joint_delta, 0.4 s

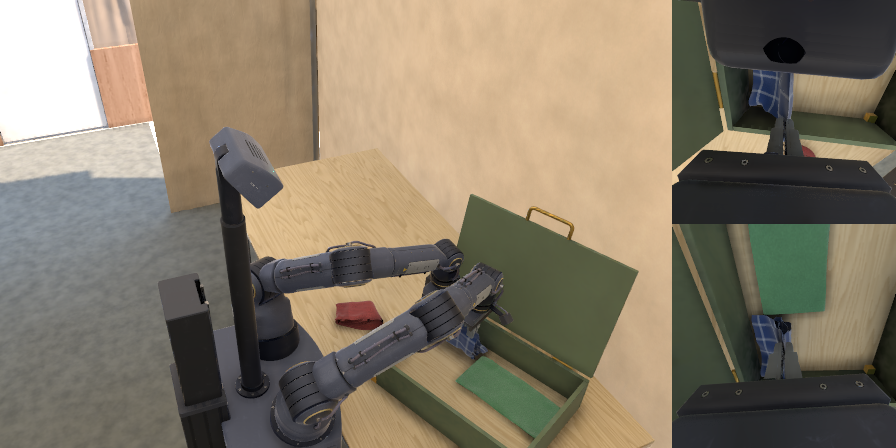R joints -4 55 21 68 -34 64 -81, 591 -59 145, 4 11 -99, -91 -40 -8, 3. L joints -58 74 -73 77 -136 -70 106, 537 50 156, 3 12 -99, -91 -40 -8, 2. Torso joints 516. Base. Camera -186 -1040 1387, 29 76 -59, 94 -35 0

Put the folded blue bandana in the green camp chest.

R538484474650485414532498 L439535559622558571489503 B500500500
